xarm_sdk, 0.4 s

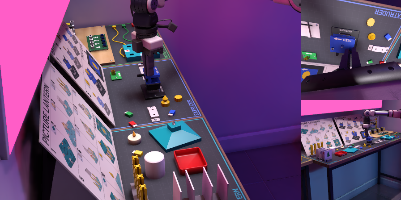R 735 75 89, 1 0 -100, -57 82 0, 7. Camera 614 1486 763, 8 -87 -48, -100 -5 -7
arm.set_servo_cartesian([734.7, 75.2, 88.8, -179.9, 0.3, -145.4])
arm.set_gripper_position(52)

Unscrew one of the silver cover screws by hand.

arm.set_servo_cartesian([733.8, 75.0, 88.6, -180.0, 0.1, -145.2])
arm.set_gripper_position(168)
